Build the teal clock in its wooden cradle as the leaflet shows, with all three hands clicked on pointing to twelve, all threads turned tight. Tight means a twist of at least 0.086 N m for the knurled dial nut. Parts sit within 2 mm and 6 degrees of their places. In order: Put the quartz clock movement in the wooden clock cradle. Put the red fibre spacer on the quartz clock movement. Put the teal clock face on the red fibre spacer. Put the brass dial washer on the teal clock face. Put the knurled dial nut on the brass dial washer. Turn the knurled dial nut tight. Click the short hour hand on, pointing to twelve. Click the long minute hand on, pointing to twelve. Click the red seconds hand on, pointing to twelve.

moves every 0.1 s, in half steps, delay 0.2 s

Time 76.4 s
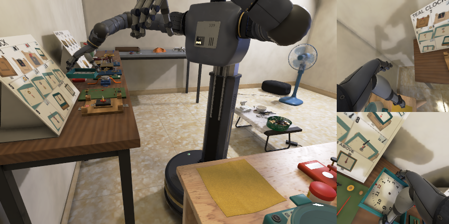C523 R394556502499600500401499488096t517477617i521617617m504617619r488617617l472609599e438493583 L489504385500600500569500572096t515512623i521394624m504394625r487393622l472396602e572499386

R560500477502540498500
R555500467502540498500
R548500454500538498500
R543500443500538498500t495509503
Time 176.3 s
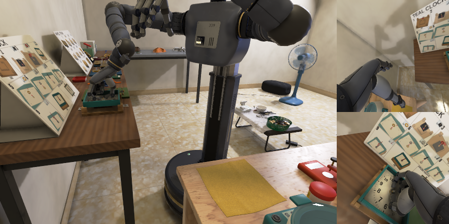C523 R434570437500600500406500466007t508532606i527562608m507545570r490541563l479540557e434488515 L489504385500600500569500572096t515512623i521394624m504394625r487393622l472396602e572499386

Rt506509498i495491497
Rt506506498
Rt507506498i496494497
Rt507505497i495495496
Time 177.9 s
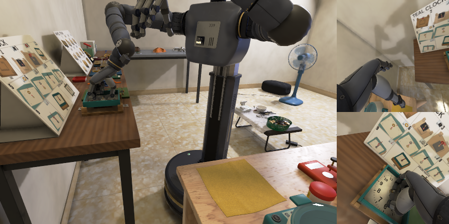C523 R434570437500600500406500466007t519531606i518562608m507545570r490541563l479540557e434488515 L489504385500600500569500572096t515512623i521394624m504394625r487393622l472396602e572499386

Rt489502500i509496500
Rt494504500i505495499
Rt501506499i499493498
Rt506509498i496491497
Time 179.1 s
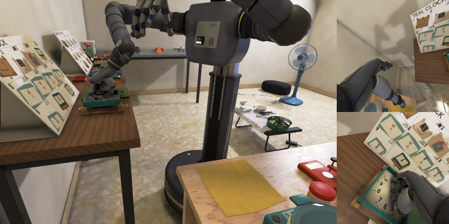C523 R434569437500600500406500466001t509535607i524558609m507545570r490541563l479540557e434487515 L489504385500600500569500572096t515512623i521394624m504394625r487393622l472396602e572499386

Rt508507496i498493496
Rt507507496
Rt505498499i499502499
Rt504497499i499504499
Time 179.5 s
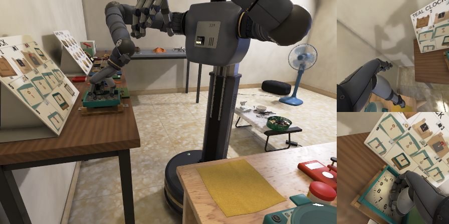C523 R434570437500600500406500466004t514533607i518560609m507545570r490541563l479540557e434487515 L489504385500600500569500572096t515512623i521394624m504394625r487393622l472396602e572499386

Rt502497500
Rt496498500i504503500
Rt491500500i509499500
Rt488502500i510496500
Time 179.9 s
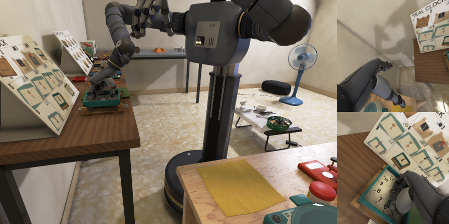C523 R434570437500600500406500466009t518530606i518563608m507545570r490541563l479540557e434488515 L489504385500600500569500572096t515512623i521394624m504394625r487393622l472396602e572499386

Rt492503501i507495500
Rt498505500i501494499
Rt504508499i496492498
Rt506509498i494491497
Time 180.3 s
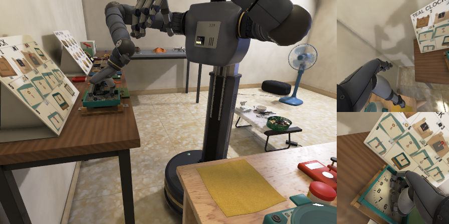C523 R434570437500600500406500466005t507532606i528560608m507545570r490541563l479540557e434488515 L489504385500600500569500572096t515512623i521394624m504394625r487393622l472396602e572499386

Rt506506498i496494497
Rt507506497
Rt508505497
Rt509505497i496495496
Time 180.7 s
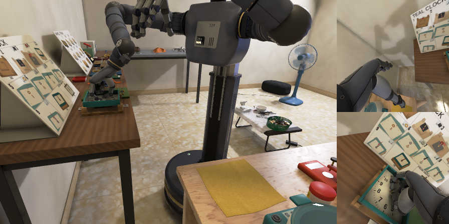C523 R434570437500600500406500466000t508536607i526556609m507545570r490541563l479540557e434488515 L489504385500600500569500572096t515512623i521394624m504394625r487393622l472396602e572499386

Ri495495496
Rt510506496i495495496
Rt510506496i496494496
Rt509507496
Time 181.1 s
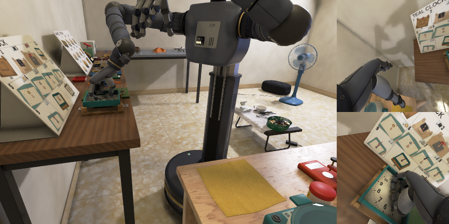C523 R434570437500600500406500466002t509535607i524558609m507545570r490541563l479540557e434488515 L489504385500600500569500572096t515512623i521394624m504394625r487393622l472396602e572499386

hold
Rt504506497i500493496
Rt504502498i500499498
Rt504498499i499504499
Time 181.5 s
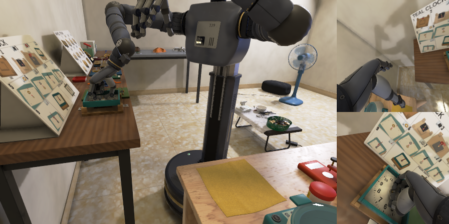C523 R434569437500600500406500466004t515533607i519560609m507545570r490541563l479540557e434487515 L489504385500600500569500572096t515512623i521394624m504394625r487393622l472396602e572499386

Rt504497500i499505500
Rt501497500
hold
Rt499499500
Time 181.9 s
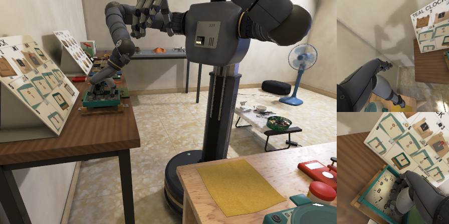C523 R434570437500600500406500466007t519532606i518563608m507545570r490541563l479540557e434488515 L489504385500600500569500572096t515512623i521394624m504394625r487393622l472396602e572499386

Rt500499500
Rm500500501r500500501l500500501
Rt499499500m500499504r500500502l500500502
Ri500501499m499499504
Rt499498500i500502499r500500502
Rl500499501
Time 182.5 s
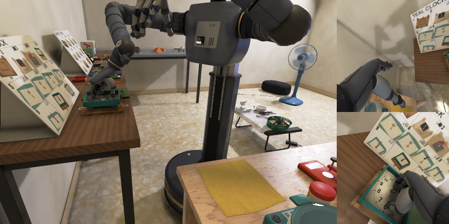C523 R434570437500600500406500466010t518529606i518565608m507544572r490541564l479540558e434488515 L489504385500600500569500572096t515512623i521394624m504394625r487393622l472396602e572499386

R500496500m500500501r500499501
R500482500
R502470504
R504466518
R511470535
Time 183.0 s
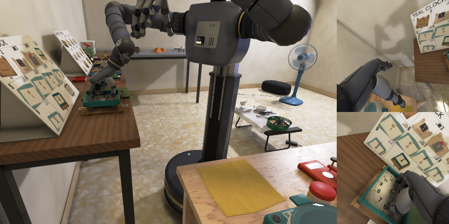C523 R434567437500600500406500467013t518527606i518567607m506544574r490540566l478539559e434486516 L489504385500600500569500572096t515512623i521394624m504394625r487393622l472396602e572499386

R517482560
R523494582
R526498595
R526500595e490492571
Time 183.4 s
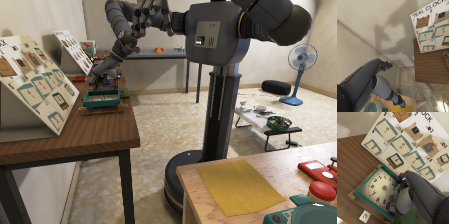C523 R437562446500600500406500466013t518527606i518567607m506544574r490540566l478539559e432483526 L489504385500600500569500572096t515512623i521394624m504394625r487393622l472396602e572499386

R526506595e492496572
R527512589e494504566
R522524574
R515534554
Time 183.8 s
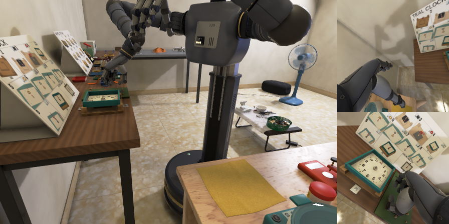C523 R442563465500600499406499466013t518527606i518567607m506544574r490540566l478539559e430482538 L489504385500600500570500572096t515512623i521394624m504394625r487393622l472396602e572499386

R508534529
R503528510
R500516500
R500506500
